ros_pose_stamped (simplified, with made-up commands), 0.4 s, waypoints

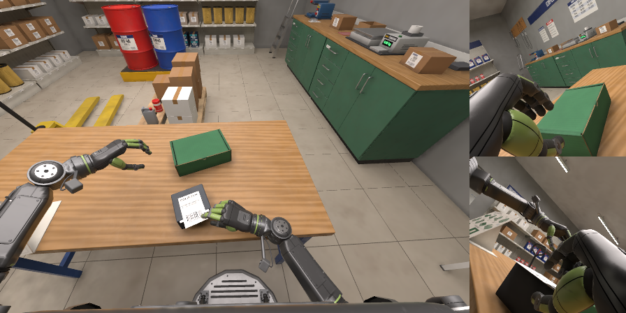R 308 80 880, 22 84 -49, 12 48 87, 21, tips 15 21 124, 15 72 126, 6 44 75, -10 40 66, -21 39 59. L 484 312 985, 34 -54 -77, -69 41 -59, 37, tips 15 -21 124, 21 -74 125, 4 -73 125, -13 -74 122, -27 -75 109. Base. Head -1 48. Camera 100 1 1418, 67 -1 -74, -2 -100 0
right_pose: {position: {x: 0.3078, y: 0.0797, z: 0.8803}, orientation: {x: 0.107, y: 0.857, z: 0.499, w: 0.063}}
right_gripper: {position: 0.0212}
right_thumb: {thumb_x: 0.0149, thumb_y: 0.0213, thumb_z: 0.1244}
right_index: {index_x: 0.0153, index_y: 0.0715, index_z: 0.1256}
right_middle: {middle_x: 0.0063, middle_y: 0.0435, middle_z: 0.0747}
right_ring: {ring_x: -0.0098, ring_y: 0.0403, ring_z: 0.0656}
right_little: {little_x: -0.0211, little_y: 0.0392, little_z: 0.0593}
left_pose: {position: {x: 0.4837, y: 0.3116, z: 0.9848}, orientation: {x: -0.426, y: 0.839, z: -0.336, w: 0.032}}
left_gripper: {position: 0.0375}
left_thumb: {thumb_x: 0.0151, thumb_y: -0.0208, thumb_z: 0.1242}
left_index: {index_x: 0.0205, index_y: -0.0736, index_z: 0.1252}
left_middle: {middle_x: 0.0040, middle_y: -0.0729, middle_z: 0.1252}
left_ring: {ring_x: -0.0126, ring_y: -0.0737, ring_z: 0.1217}
left_little: {little_x: -0.0273, little_y: -0.0753, little_z: 0.1092}
base: {forward: 0.0000, left: 0.0000, turn_left: 0.000}
head: {pan: -0.017, tilt: 0.837}

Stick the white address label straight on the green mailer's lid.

right_pose: {position: {x: 0.3151, y: 0.1073, z: 0.8785}, orientation: {x: 0.108, y: 0.857, z: 0.499, w: 0.064}}
right_gripper: {position: 0.0210}
right_thumb: {thumb_x: 0.0150, thumb_y: 0.0210, thumb_z: 0.1245}
right_index: {index_x: 0.0149, index_y: 0.0714, index_z: 0.1256}
right_middle: {middle_x: 0.0069, middle_y: 0.0436, middle_z: 0.0743}
right_ring: {ring_x: -0.0099, ring_y: 0.0405, ring_z: 0.0662}
right_little: {little_x: -0.0207, little_y: 0.0388, little_z: 0.0596}
left_pose: {position: {x: 0.4835, y: 0.3114, z: 0.9845}, orientation: {x: -0.426, y: 0.839, z: -0.336, w: 0.032}}
left_gripper: {position: 0.0376}
left_thumb: {thumb_x: 0.0156, thumb_y: -0.0199, thumb_z: 0.1242}
left_index: {index_x: 0.0205, index_y: -0.0735, index_z: 0.1252}
left_middle: {middle_x: 0.0036, middle_y: -0.0736, middle_z: 0.1259}
left_ring: {ring_x: -0.0126, ring_y: -0.0741, ring_z: 0.1217}
left_little: {little_x: -0.0272, little_y: -0.0754, little_z: 0.1092}
base: {forward: -0.0001, left: 0.0000, turn_left: 0.000}
